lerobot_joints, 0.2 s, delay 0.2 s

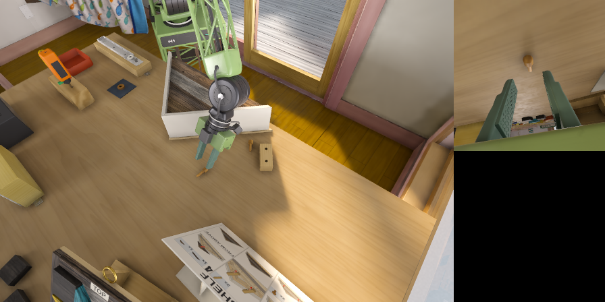R joints -5 46 94 -52 37 106, 983 -35 47, 27 -45 -85, 86 52 0, 39. Torso joints 615. Base. Camera 1398 -25 703, -55 9 -83, 23 97 -5
{"j1.pos": -4.9, "j2.pos": 46.4, "j3.pos": 94.0, "j4.pos": -52.2, "j5.pos": 36.6, "j6.pos": 105.9, "grip.pos": 38, "t1.pos": 614.9, "forward.pos": 0.0, "left.pos": 0.0, "turn_left.pos": 0.0}

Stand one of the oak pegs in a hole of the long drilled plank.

{"j1.pos": -4.9, "j2.pos": 47.3, "j3.pos": 93.7, "j4.pos": -53.5, "j5.pos": 36.8, "j6.pos": 107.9, "grip.pos": 26, "t1.pos": 614.9, "forward.pos": 0.1, "left.pos": 0.0, "turn_left.pos": 0.0}
